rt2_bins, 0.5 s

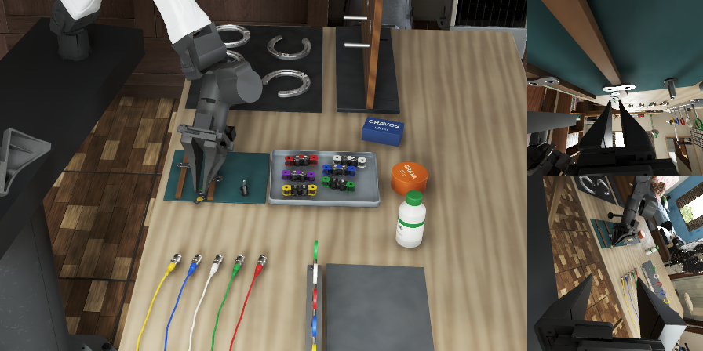R 218 -192 195, 67 53 -52, 72 -33 61, 75. L 432 -14 26, -3 -76 -65, 100 0 -4, 13. Camera 835 -1192 1004, -19 77 -61, 97 24 0

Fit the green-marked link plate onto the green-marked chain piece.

0 128 128 128 128 128 128 0 165 164 149 146 152 186 219
